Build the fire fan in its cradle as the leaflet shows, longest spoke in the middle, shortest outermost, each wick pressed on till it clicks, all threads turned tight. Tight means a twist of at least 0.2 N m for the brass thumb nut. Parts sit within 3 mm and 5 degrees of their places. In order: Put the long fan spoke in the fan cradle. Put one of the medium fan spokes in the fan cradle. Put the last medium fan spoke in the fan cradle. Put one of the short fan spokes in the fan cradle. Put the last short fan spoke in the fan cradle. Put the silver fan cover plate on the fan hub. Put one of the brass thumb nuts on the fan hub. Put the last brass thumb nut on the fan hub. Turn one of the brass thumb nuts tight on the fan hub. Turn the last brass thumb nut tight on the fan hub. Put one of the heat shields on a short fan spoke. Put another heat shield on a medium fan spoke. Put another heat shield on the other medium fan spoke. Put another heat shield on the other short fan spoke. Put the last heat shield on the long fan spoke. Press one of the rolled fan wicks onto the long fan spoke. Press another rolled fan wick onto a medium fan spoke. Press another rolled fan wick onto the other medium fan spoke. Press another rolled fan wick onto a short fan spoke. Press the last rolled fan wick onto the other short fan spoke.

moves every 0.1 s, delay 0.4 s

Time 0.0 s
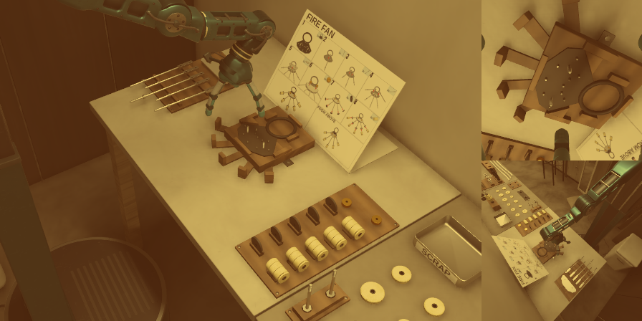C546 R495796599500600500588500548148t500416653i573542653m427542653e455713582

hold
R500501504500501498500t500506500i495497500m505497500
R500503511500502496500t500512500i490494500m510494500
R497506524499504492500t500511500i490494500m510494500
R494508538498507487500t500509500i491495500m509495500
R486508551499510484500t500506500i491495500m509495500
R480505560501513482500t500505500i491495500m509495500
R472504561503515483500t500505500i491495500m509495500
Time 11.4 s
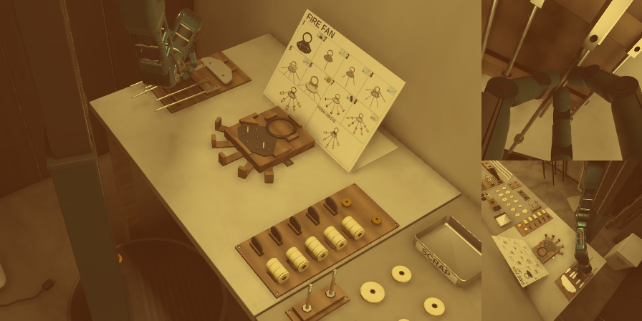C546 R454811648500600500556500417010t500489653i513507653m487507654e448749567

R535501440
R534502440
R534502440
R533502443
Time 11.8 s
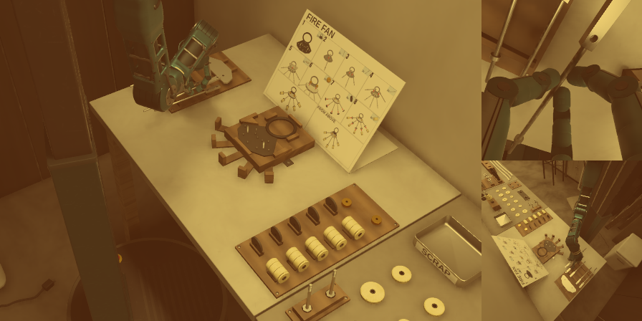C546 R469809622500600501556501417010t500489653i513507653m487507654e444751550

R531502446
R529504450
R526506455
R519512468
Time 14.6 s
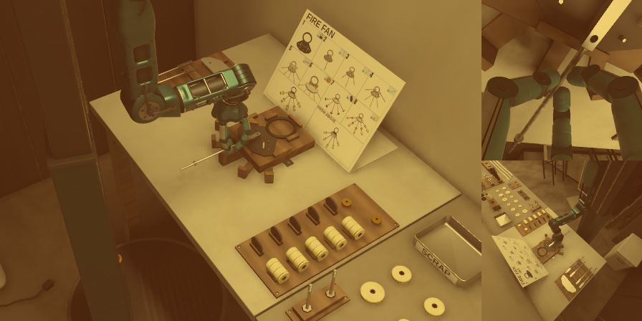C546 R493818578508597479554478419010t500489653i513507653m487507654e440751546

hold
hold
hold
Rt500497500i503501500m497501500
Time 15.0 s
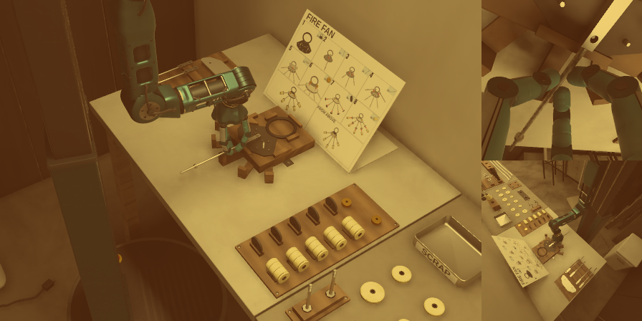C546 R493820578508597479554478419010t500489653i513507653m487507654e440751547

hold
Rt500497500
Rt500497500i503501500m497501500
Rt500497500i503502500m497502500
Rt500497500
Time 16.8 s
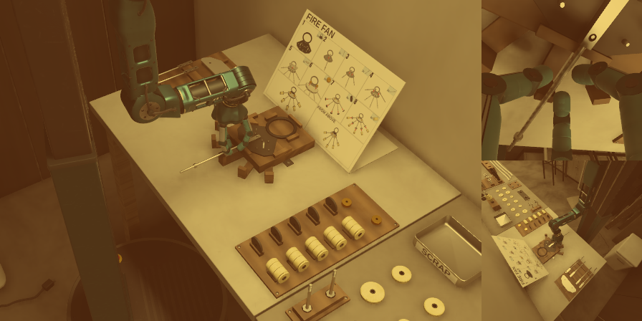C546 R493817578508597479554478419016t500483651i515508651m486508651e440751546

R472493548502499501500
R470496552503499501500
R468499554
R467500555503500500500
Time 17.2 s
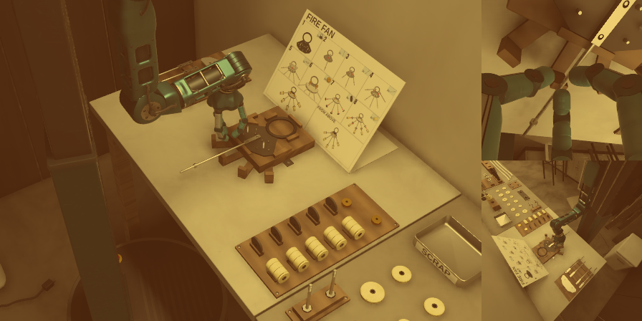C546 R488811588507597479554478419019t500482652i515509652m485509652e440751546

R467500556503500500500
R466500557503500501500
R466500558503500501500
R466500557503499501500
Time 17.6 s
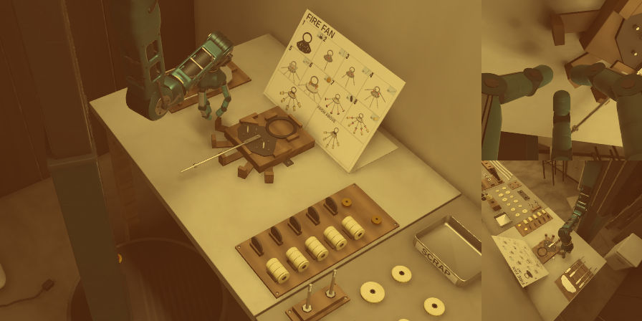C546 R473810613508598482555481419021t500481652i516509653m484509653e445751551

R466499557503499501500
R467499556503500501500
R468500554503500501500
R470501551503500501500
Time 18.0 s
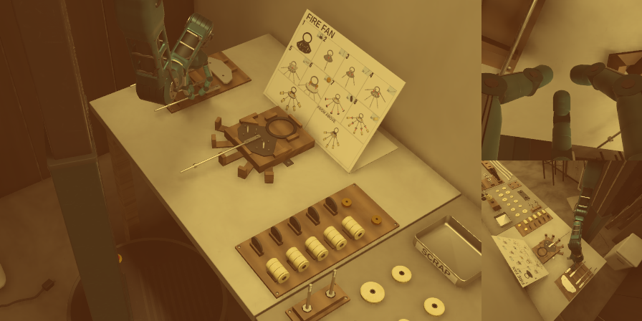C546 R459810636507599485556483419021t500481652i516509653m484509653e448749565

R472501548503500500500
R475502544503500500500
R481504534
R487507523502499500500
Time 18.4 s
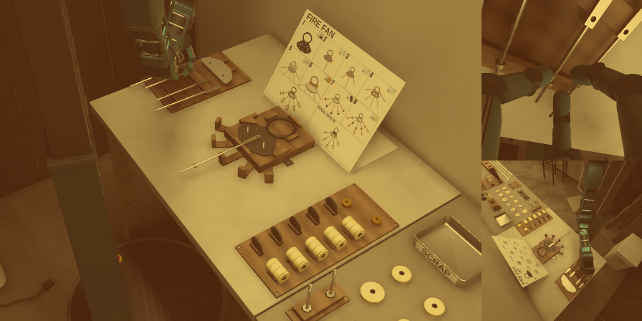C546 R448810655506599487556486419021t500481652i516509653m484509653e447743583

R494505512
R498502504
hold
hold
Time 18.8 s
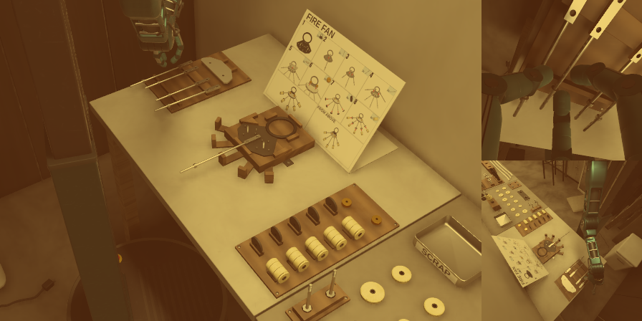C546 R439812671507599489557487419021t500481652i516509653m484509653e444735598

hold
R501509499
R502518499501501501500
R503521498
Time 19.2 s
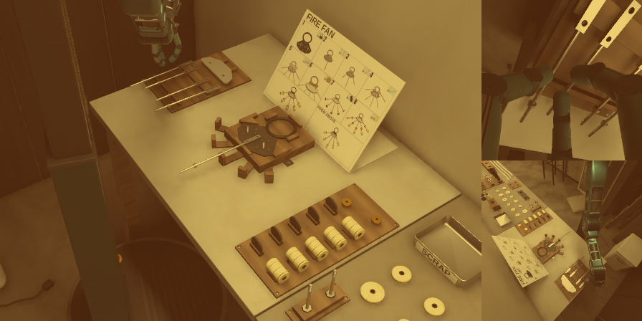C546 R439812671507599490557488419021t500481652i516509653m484509653e444734599

R503519499
R501517499
R500514500
R500508500
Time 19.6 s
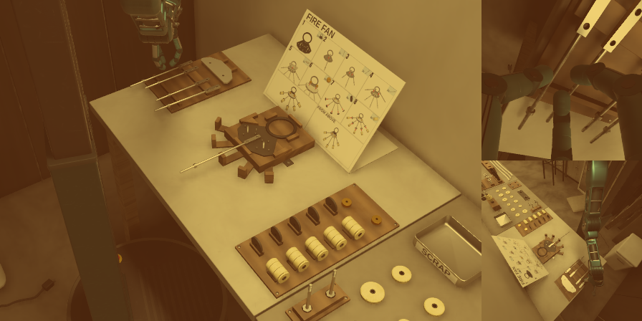C546 R439818671506599491556489418021t500481652i516509653m484509653e444733601

hold
hold
hold
Rt500503501i497499500m503498500
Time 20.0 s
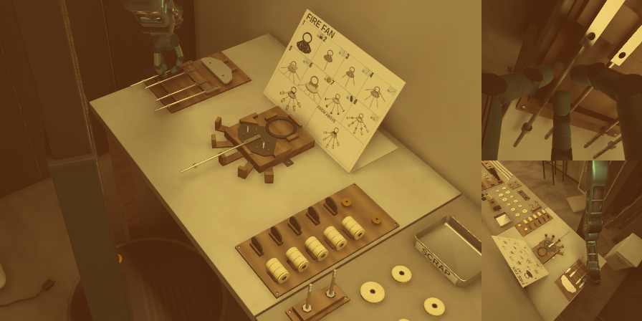C546 R439824670506599491556489418021t500481652i516509653m484509653e444728606

hold
Rt500503501
Rt500504500i498499500m502499500
Rt500505500i498499500m502499500
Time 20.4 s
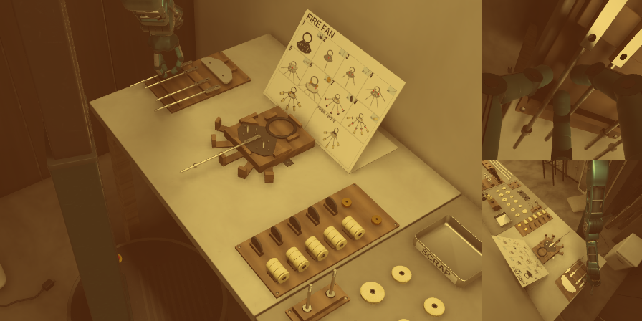C546 R440824670506599491556489418020t500482653i516509653m484509653e444729606

Rt500505499
Rt500505499
Rt500507497m502499499
Rt500508496i498499499
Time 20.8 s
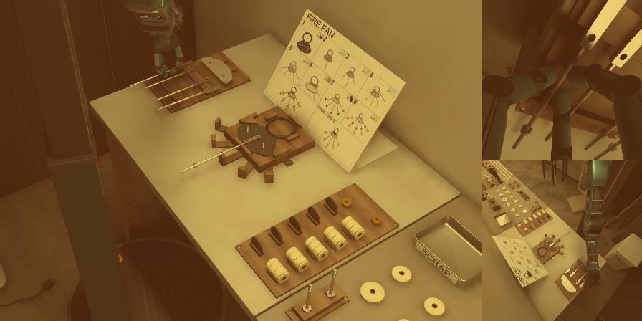C546 R440824670506599491556489418012t500487654i513508653m487508653e444729606

Rt500509495i497498498
Rt500509495i496498498m503498498
Rt500509495
R500498500i495497498
R499487501
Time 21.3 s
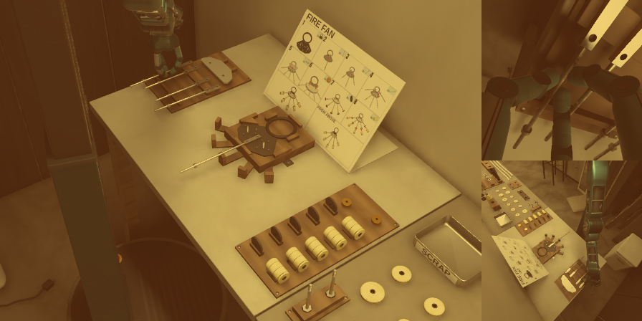C546 R440824670506599491556489418011t500489653i513507653m487508653e444729606

R500476500
R508474488500503500500
R517480474500505500500
R524486461500507500500
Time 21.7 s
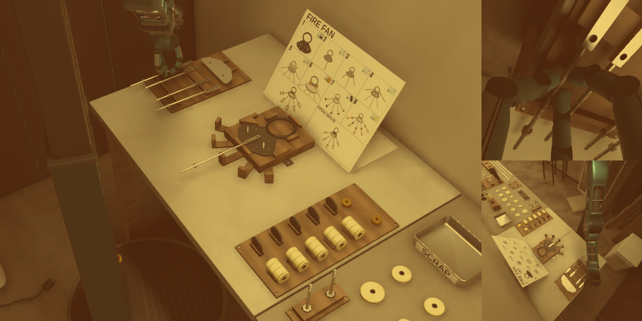C546 R439823670506599491556489418010t500489652i513507653m487507653e444730604

R529491454500508500500
R534496447499510500500
R536499444499510500500
R536500443499510500500
